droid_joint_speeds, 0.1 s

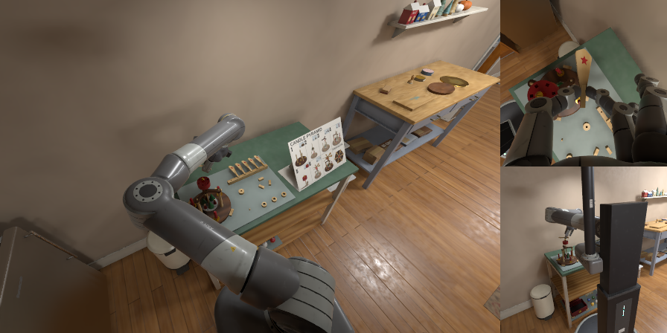R joints -48 79 -85 100 71 115 -63, 696 94 262, 27 42 -86, 89 -46 5, 4, tips 0 -16 175, 30 98 175, 0 11 178, -30 101 174. Torso joints 845. Base. Camera 15 129 954, 64 -24 -73, -35 -94 0

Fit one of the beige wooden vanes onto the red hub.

[-0.16, -0.38, 0.14, 0.07, -0.43, 0.08, -0.58, 1.00, 0.000, 0.000, 0.000, 0.000, -0.019, 0.009, 0.000, 0.000, 0.000, 0.000, 0.000, 0.000, 0.000, 0.000, 0.000, 0.00]
